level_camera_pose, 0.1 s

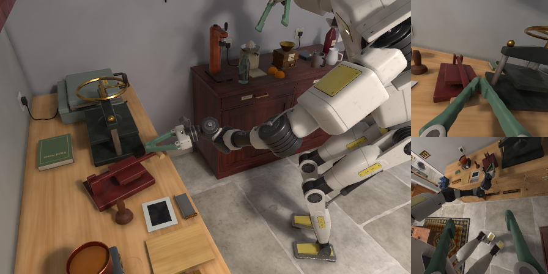R 261 314 1179, -32 73 -61, -57 36 74, 124. L -226 677 857, -95 16 -26, -27 -8 96, 0. Camera 770, 0 59 81, 100 1 0
R565578545468573439443536574124 L444669464405516474473492596000

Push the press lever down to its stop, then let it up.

R563579544468573440444537574124 L442671464405517474473492596000
